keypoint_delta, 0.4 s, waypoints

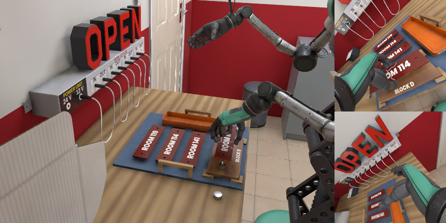R 143 316 1267, -51 39 -77, -72 31 63, 96, tips 15 -12 123, 21 106 124, 4 106 125, -13 107 122, -28 104 102. L 209 554 895, -3 100 0, 96 3 -27, 48, tips 15 -15 124, 24 -78 125, 7 -78 125, -10 -42 56, -22 -41 51. Base. Camera 633, 1 45 89, 100 -2 0

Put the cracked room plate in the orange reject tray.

R500500500 L476500563477499489527500520t501491499i500504499m500504499r500500500l501500500 B500500500
